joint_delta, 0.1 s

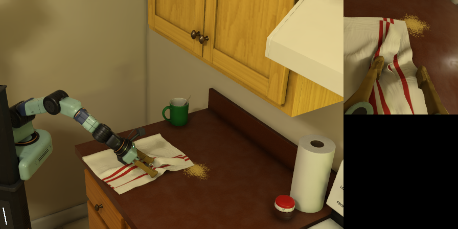R joints 106 54 63 53 35 101, 18 -522 936, 29 -67 -68, -90 -43 4, 70. Torso joints 687. Camera -1363 -935 1962, 85 21 -49, 25 -97 2

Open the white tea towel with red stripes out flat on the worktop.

R485487533513472484477
